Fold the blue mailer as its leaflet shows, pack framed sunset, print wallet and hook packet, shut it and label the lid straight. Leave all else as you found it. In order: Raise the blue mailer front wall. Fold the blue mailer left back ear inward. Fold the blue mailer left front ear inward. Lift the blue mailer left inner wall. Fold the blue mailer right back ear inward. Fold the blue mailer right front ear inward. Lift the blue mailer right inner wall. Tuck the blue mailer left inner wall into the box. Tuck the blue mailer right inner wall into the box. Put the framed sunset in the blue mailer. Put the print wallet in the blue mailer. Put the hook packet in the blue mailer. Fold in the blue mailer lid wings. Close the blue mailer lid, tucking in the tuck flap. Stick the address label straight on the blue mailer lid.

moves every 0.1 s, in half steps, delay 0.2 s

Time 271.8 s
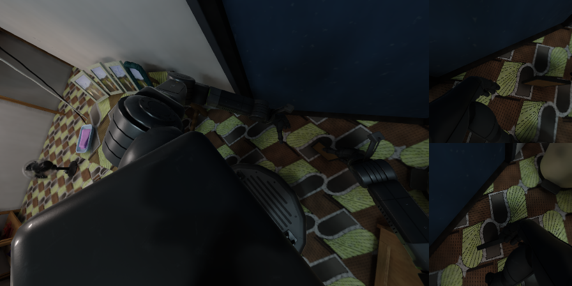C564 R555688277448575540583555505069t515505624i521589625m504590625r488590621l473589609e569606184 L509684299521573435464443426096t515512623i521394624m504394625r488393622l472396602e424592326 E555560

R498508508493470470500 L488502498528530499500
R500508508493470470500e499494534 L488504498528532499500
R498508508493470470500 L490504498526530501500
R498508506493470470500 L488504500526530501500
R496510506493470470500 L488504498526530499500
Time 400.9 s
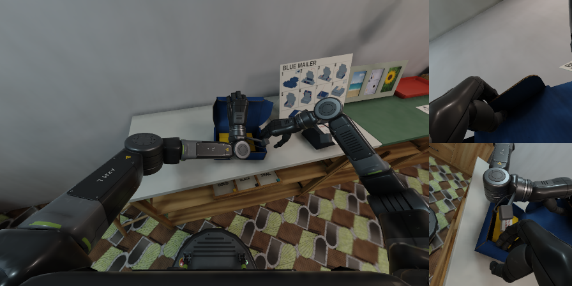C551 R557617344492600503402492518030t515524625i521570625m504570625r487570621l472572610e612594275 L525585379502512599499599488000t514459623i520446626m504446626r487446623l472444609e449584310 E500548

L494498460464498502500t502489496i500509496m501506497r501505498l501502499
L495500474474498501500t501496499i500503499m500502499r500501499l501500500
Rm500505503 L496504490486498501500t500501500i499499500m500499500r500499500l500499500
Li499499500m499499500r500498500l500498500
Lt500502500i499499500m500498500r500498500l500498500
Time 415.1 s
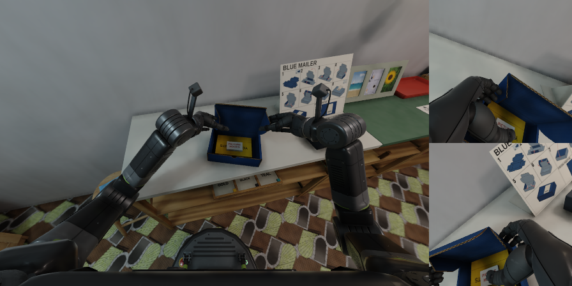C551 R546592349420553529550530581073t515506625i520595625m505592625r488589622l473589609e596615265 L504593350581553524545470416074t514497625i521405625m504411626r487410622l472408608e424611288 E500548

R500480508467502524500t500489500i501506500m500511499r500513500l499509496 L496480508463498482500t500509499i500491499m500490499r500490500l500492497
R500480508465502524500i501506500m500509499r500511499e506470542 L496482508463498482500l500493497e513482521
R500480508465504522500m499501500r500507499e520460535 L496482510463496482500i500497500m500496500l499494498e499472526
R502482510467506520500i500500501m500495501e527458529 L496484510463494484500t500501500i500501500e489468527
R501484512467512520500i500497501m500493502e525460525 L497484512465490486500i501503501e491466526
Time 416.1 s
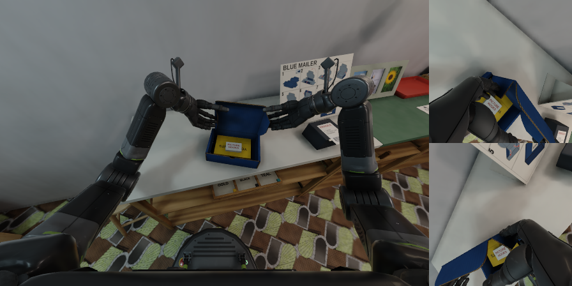C551 R547584353407535515537583542090t515494625i521597627m504601625r487602621l472596606e600601281 L503585355594534509535417456092t515505624i521396624m504400625r487401622l472400605e426601298 E500548

R499494516465518514500e517456519 L501494516466482492500i500505502l500499500e501470520
R501504518464520510500e521458515 L499506518464480494500e503476516
R501514520464522510500e513464515 L499514518464480496500i500505501e501476516
R499516520464522508500e509466518 L499516520464480498500e503474516
R499518518466518508500m501501500e499474518 L499518520466482500500e507478514
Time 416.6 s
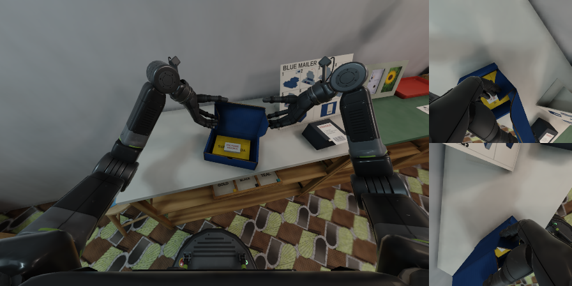C551 R547583358407530519533594511088t515494625i521597627m504597625r487600622l472597606e604591286 L503584359594530515532406487089t515505624i521402626m504401625r487401622l472400605e426595303 E500548

R499520516470516505500e493486518 L499520518468484497500i500499499e507484512
R498532510482510505500m500503500 L500532510i500498499e492496500
R496542502498502504500 L500542502498498496500i500497499e479512489
R495540488514490503500 L497542488514510495500
R497526478526482501500m500501500r500499500 L497530478526518495500i500498500
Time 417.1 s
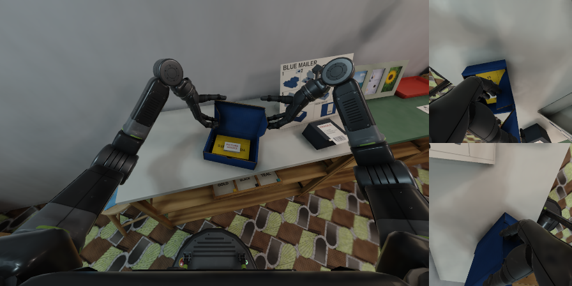C551 R548589362409532525528594482088t515494625i521597627m505597625r488600621l472597606e604586289 L503589364593532520529406516088t515506624i521404626m504401625r487401622l472401605e427590305 E500548

R497516474532476499500 L497520474532526497500t501499501
R497514474532472497500 L497516474534530498500t501498501i501499500
R497514476530470495500 L499516474532532501500t500496501
R499512476530470493500 L499518474532530503500
R499514476528470491500l500502499 L501518476530532507500t499495501
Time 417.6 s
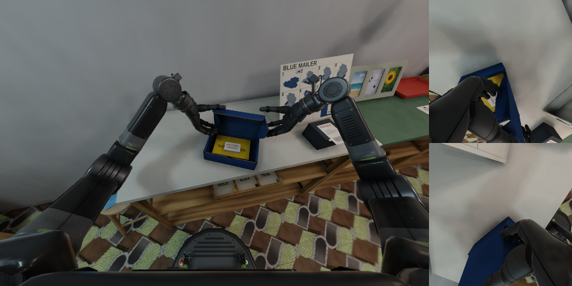C551 R547596358405528516529596504089t515494625i521597627m504599625r488599621l472597606e608592282 L503596360596527511528404495093t516509624i520401625m504401625r487401622l472401605e421596300 E500548

R497516476526470489500 L499520476530532509500t498494501
R497516478525468487500 L499520476529532511500
R497516478523468483500 L499520476527532513500t498492502
R497518480525472481500 L501522476529530517500t497491502i500501501
R497520478525476479500 L501524476531528521500t493489502i500502501
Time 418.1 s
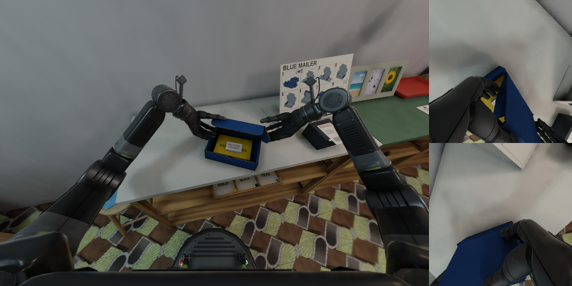C551 R547600352406533498530589534089t515494625i521597627m504599625r488599621l472598606e611593277 L502600354595532494528411465094t517509624i521400625m504401625r487401622l472401605e416598297 E500548

R499518480525480475500 L497524478531522525500t492488503l500495497
R499512484523482471500 L497524480527520529500t492483504i500504501m500502500r500505500l500499500
R499510488519482467500 L497520484524520533500t494483504l500504502
R500510490512482465500t498502500 L497516488522518537500t499485503l500507504
R498508492507488474500t496504500 L496510492515512527500t498489502
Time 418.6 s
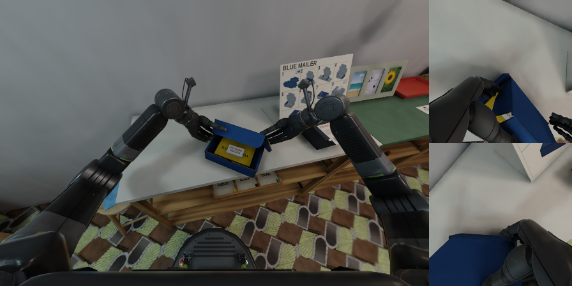C551 R548605348415551489536573558090t517493625i521597627m504599625r488599621l472598606e613593274 L502605350586549484532426441096t519514623i521402626m504401625r487403622l472398603e414597297 E500548

R496502496503494486500t495504500
R496500496t495504500 L496500498502502504500t499493501i500501499m500501500
Rt496503500 L498498498t500503499i500497499m500498500r500494500l500495498
Lm500498500
Rt500499500 Lt500505499r500496500
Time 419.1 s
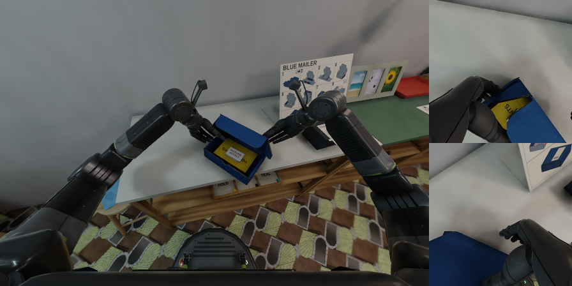C551 R548607346426565485542563566088t515495624i521597627m504599625r488599621l472598606e613591275 L501608348574565482539437432081t515500625i521405627m504403625r487406622l472406607e415594299 E500548

Rt501498500
Rt502498500 L498496496
Rt502498500
L498496496
Rt501498500
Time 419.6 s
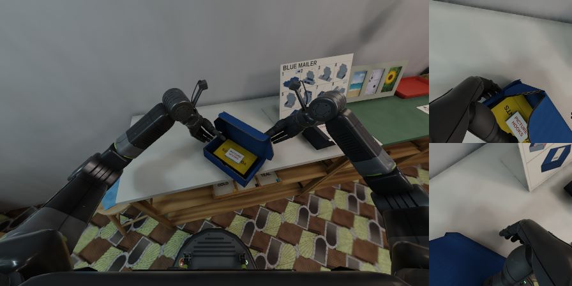C551 R548607346426566486542562566087t514496624i521597627m504599625r488599621l472598606e613591275 L501608348574565482539438432089t515505624i521401626m504401625r487400622l473402605e415594300 E500548

hold
hold
R517478513498504502500 L477476485502504502500
R533458528494510504500 L459458474506510504500
R537448530490520506500 L464458468512520507500
R525456515484526509500t500501500 L489480468517528511500
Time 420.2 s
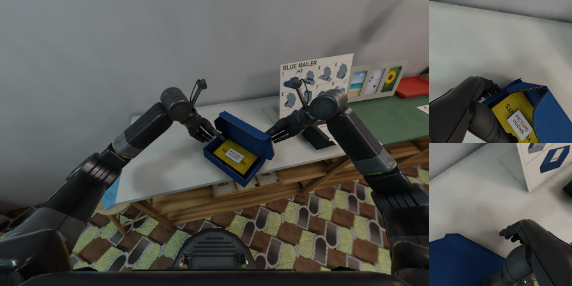C551 R550605348425565486543563564089t516494625i521598627m504599625r488599621l472598606e613590275 L499605346573566481538438431089t515505624i521401626m504401625r487400622l473402605e414593299 E500548

R518462505480530511500 L511494469519534513500
R516462503480532511500 L517498467521536513500t500497500i500502500m500502500r500502500l500503501
R514462503480532511500t499500500 L518498465521536513500t500491500i500507500m500508500r500508500l500507503e500486508
R514460501480532511500 L518498465521536511500t500488500i500511500m500512500r500511500l500511503
R514460501481532513500e506474510 L516498465519536511500t500488500i500510500m500512500r500511500l499513502
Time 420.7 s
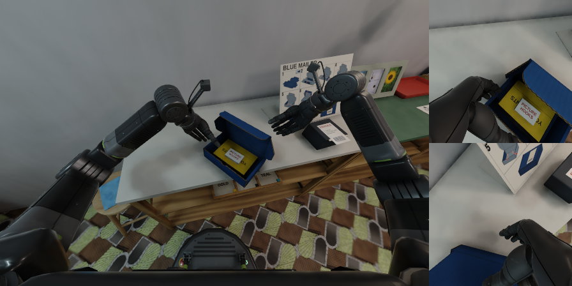C551 R556595352418557496550575544088t516495625i521598627m504599625r488599621l472598606e613586280 L498602338560576475524453415086t515503624i521403626m504402625r487402622l473405607e410590300 E500548

R514460501481532513500e514466505 L518500465519536513500t500488500i500510500m500512500r500511500l499511500
R514460503480532511500e518460503 L518498465521534513500t500489500i500510500m500512500r500512500
R514460501480532511500e516458503 L518498463521534513500t500490500i500510500m500512500r500512500l500501499
R514460501480532511500e514458503 L516500463519536513500t500492500m500505500r500505500l500504500
R512460501481532513500e512462501 L516498465521536513500t500498500i500506500m500504500r500504500
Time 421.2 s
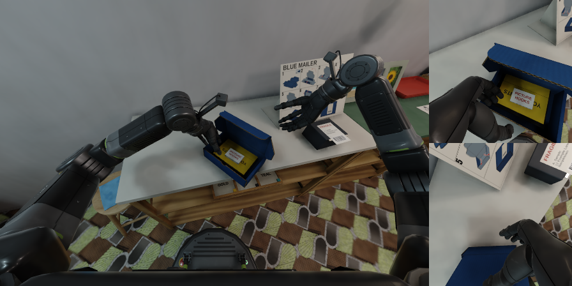C551 R559585354414550509551585516089t515494625i521598627m504599625r488599621l472598606e615579282 L503602330543586473502469405049t515485624i521420626m504422626r487421622l472421609e412587302 E500548

R512460501481532513500e508468504 L518500463521536511500t500501500i500502500m500501500
R512462501482530511500e506470504 L518500463521534511500t500495499i500505499m500503499
R506474500488520507500e504480504 L518500463519534513500t500498500i500501500m500501500r500501500
L516500463519536513500t500496499i500503499m500502499
L516500461519536513500t500501500i500499500m500499500
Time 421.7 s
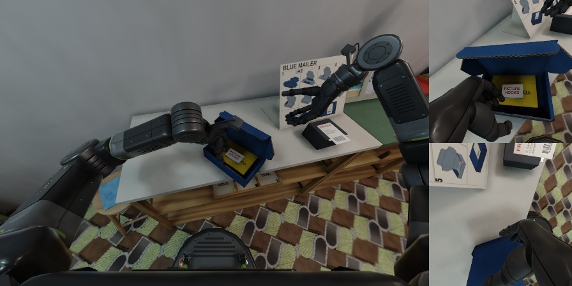C551 R563576356414545524543589489089t515494625i521598627m504599625r488599621l472598606e617571283 L507603322525594478476484404035t515478624i521428625m504428625r487426622l473425609e414584305 E500548

L518498463521536511500
L518500461521534511500
R498498498 L516502463521534513500
L517502467521534513500
L519508475519534513500
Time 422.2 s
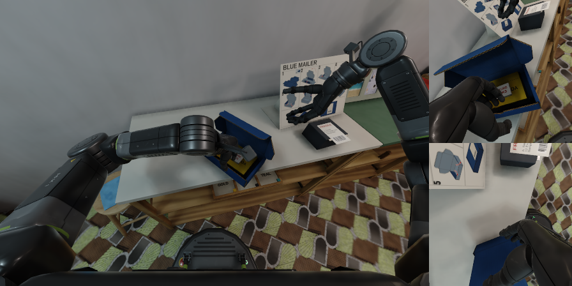C551 R563576356414544526543590488089t515494625i521598627m504599625r488599621l472598606e618569283 L511604314509599488450494414036t515478624i521428625m504427625r487427622l473425609e419581308 E500548

L532530495512526507500
L541548516508514504500
L531542519504506502500
L514518509
hold
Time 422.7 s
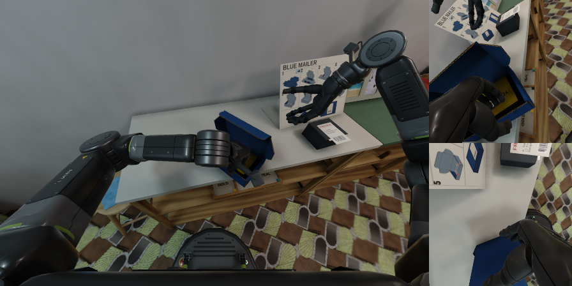C551 R563576356414545525543590488089t515494625i521598627m504599625r488599621l472598606e617569283 L518610313499600499433498425036t515478624i521428625m504427625r487427622l473425609e425581310 E500548

hold
hold
L494518496500500498500t500499500i500501500r500502500l500502500
L490540496t501492499i500504499m500502500e481518489
L490556496t500499500i500501500m500500501
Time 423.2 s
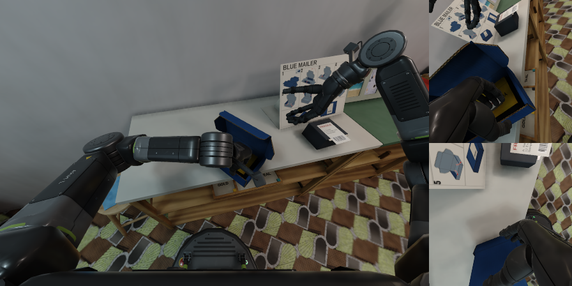C551 R563576356414544525543590488089t515494625i521598627m504599625r488599621l472598606e617569283 L519612314499600499433499426036t515478624i521428625m504427625r487427622l473425609e427582310 E500548

L494550498t500492499i500504500m500502500
L498532498t499503501i500500501
L500512498
Lt500504501
Lt500498500i500504500m500502500r500503500l500503500
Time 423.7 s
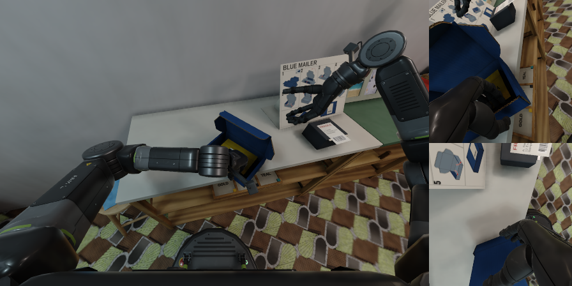C551 R563576356414544525543590488089t515494625i521598627m504599625r488599621l472598606e617569283 L518622314499600499433499426029t515474624i521431626m504429625r487429622l473427609e424587306 E500548

Lt500495500i500507500m500504500r500506500l500505500
Lt500495500m500504501l500505500
Lt500495500i500507499m500505500r500506500l500505500
Lt500496500i500507500m500505500r500506500l500505500
L498498498t500496500i500506500m500506500r500506500l500505500
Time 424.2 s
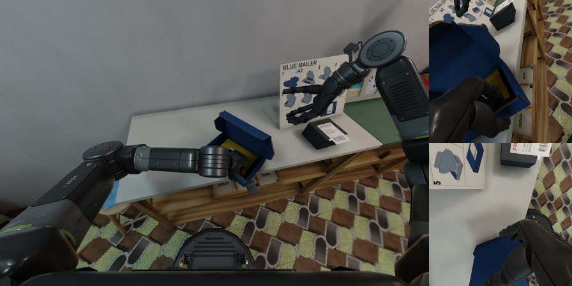C551 R563576356414545525543590488089t515494625i521598627m504599625r488599621l472598606e617569283 L518622314499600499433499426022t515472624i521437626m504433626r487434622l473432609e424587306 E500548

Lt500496500i500505500m500505500r500506500l500505500
Lt500495500i500506500m500505500r500506500l500505500
Lt500495500i500506500m500506500r500506500l500505500
Lt500495500m500505500r500506500l500505500
Lt500495500i500502499m500506500l500505500
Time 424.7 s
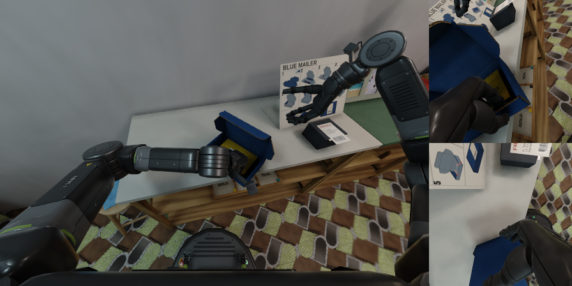C551 R563576356414544525543590488089t515494625i521598627m504599625r488599621l472598606e617569283 L518622314499600499433499426006t515465625i521446626m504442626r487444622l473440609e424587306 E500548

Lt500499500i500504499m500501500r500504499l500506500
Lt501491497i499508497m500501499l500507500
Lt502484493i499513495m500503497r501504498
L500498500500498498500t502478490i498514494m500505497r501504498
L508498506500488498500l501502499
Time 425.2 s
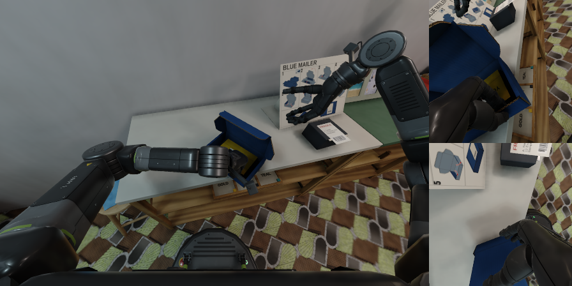C551 R563576356414544525543590488089t515494625i521598627m504599625r488599621l472598606e617569283 L518622314499600499433499426000t515462625i521449626m504447625r487448622l472449610e424587306 E500548

L517498515500478500500t502478491l501502499
L523496519500474500500
L525496523500472500500m501502499
L523498523500472500500
L523498523500472500500
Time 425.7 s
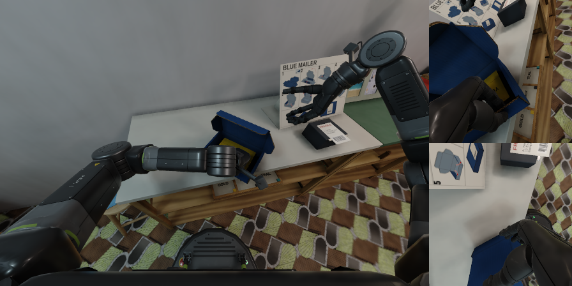C551 R563576356414544525543590488089t515494625i521598627m504599625r488599621l472598606e617569283 L521623317500600499443499418000t514462624i518449625m504448624r487449622l472450609e429588307 E500548

L521498521500474500500
L521498521502474500500
L519498523502474500500
L519498525500474500500e540494502
L521498525500474500500
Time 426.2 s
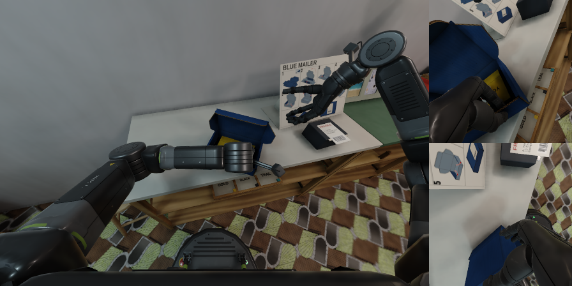C551 R563576356414545525543590488089t515494625i521598627m504599625r488599621l472598606e617569283 L527623323500600499462499407000t514462624i518449625m504448624r487449622l472450609e439589307 E500548

L521498525500476500500
L519498523500476500500
L517498525500476500500e536482502
L517498525502476500500e534468508
L517498525502478500500e533462511
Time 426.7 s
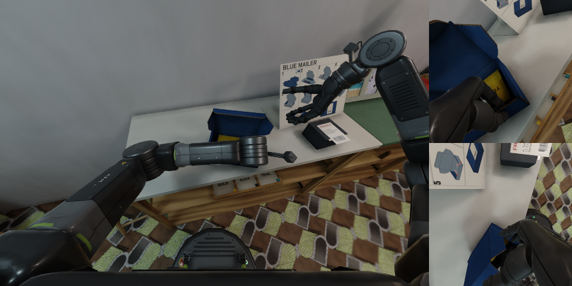C551 R563576356414545525543590488089t515494625i521598627m504599625r488599621l472598606e617569283 L532623329500600498482498402000t514462624i518449625m504448624r487449622l472450609e448588308 E500548

L511498516500484500500e522476507
hold
L498498500
hold
R498496498
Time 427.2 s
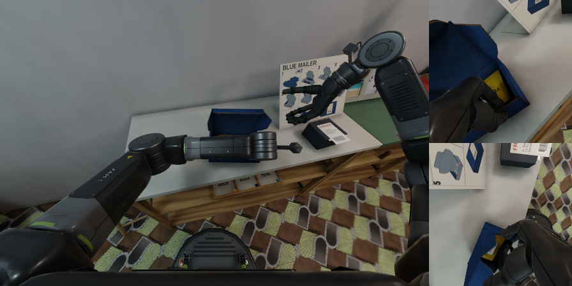C551 R563576356414544525543590488089t515494625i521598627m504599625r488599621l472598606e617569283 L535623334500600498495498400000t514462624i518449625m504448624r487449622l472450609e454583310 E500548

hold
Lr500502499l500501500
hold
hold
L498498500
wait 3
R485512519498490506500
R472528539494480510500 L498500498e500488504
R460538554493474512500 Le500488506
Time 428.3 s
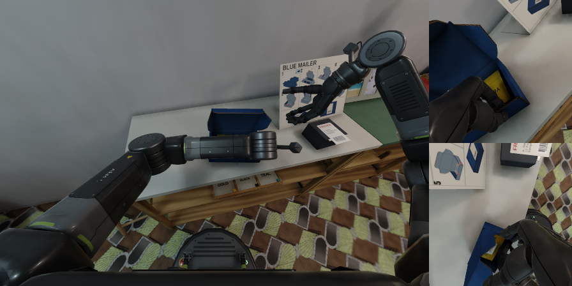C551 R563576356414544525543590488089t515494625i521598627m504599625r488599621l472598606e617569283 L535623334500600498495498400000t514462624i518449626m504448624r487449621l471450610e454583310 E500548

R459538556495476512500
R460538554497476512500
R462534546497478512500 Lt504479492i501514495r501501500l501502499
R465524520
R469512489500502504500
